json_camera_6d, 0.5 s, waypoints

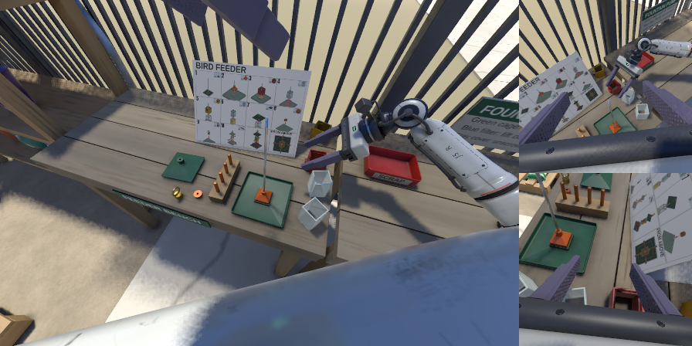R 153 -58 570, -70 28 66, 24 -78 58, 88. L -34 -161 193, 58 -7 81, 67 60 -43, 128. Base. Head -12 54. Camera 542, 0 -59 -81
{"right": {"position": [0.153, -0.058, 0.570], "rotation": [-0.676, -0.558, -0.480, 0.236, -0.782, 0.576], "gripper": 0.088}, "left": {"position": [-0.034, -0.161, 0.193], "rotation": [0.458, -0.797, -0.393, 0.672, 0.600, -0.434], "gripper": 0.128}, "base": [0.000, 0.000, 0.000], "head": [-0.213, 0.937]}

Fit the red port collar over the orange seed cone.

{"right": {"position": [0.217, -0.081, 0.605], "rotation": [-0.651, -0.567, -0.505, 0.243, -0.786, 0.569], "gripper": 0.088}, "left": {"position": [-0.034, -0.161, 0.192], "rotation": [0.458, -0.797, -0.393, 0.672, 0.600, -0.434], "gripper": 0.128}, "base": [0.000, 0.000, 0.000], "head": [-0.213, 0.937]}
